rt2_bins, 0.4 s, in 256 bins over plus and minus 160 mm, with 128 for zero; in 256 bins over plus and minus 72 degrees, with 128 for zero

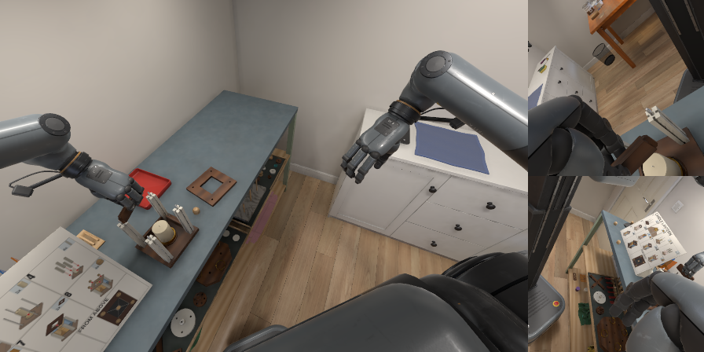R 370 -400 324, -1 0 -100, -17 99 0, 64, tips 17 6 124, 27 87 125, 6 87 125, -16 87 121. L 549 208 237, 14 0 -99, 53 84 7, 3, tips 17 -37 123, 24 -57 125, 6 -56 124, -13 -54 121. Base. Camera 123 -27 723, 61 -23 -76, -35 -94 0

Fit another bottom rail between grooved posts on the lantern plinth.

0 128 128 128 128 128 128 85 128 128 128 128 128 128 128 128 128 128 128 128 94 80 116 125 130 100 255 128 128 128 128 128 128 128 128 128 128 128 128 128 128 128
